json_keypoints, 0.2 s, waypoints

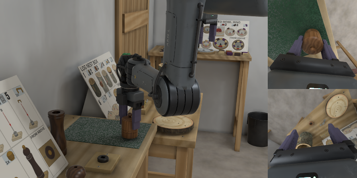R 408 -448 301, 0 0 -100, 0 100 0, 94. L 377 65 53, 0 0 -100, -100 9 0, 57. Base. Camera -390 854 487, 66 -70 -27, -72 -69 1
{"right": {"points": [408.2, -448.2, 421.1, 408.2, -505.2, 301.1, 408.3, -391.2, 301.1]}, "left": {"points": [377.0, 65.1, 173.4, 338.5, 68.3, 53.5, 414.9, 61.6, 53.3]}, "base": [0.0, 0.0, 0.000]}

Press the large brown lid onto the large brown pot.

{"right": {"points": [408.5, -448.4, 421.2, 408.5, -505.4, 301.2, 408.5, -391.4, 301.2]}, "left": {"points": [377.3, 65.2, 169.5, 343.3, 67.9, 49.7, 410.2, 62.0, 49.3]}, "base": [-0.1, 0.0, 0.000]}
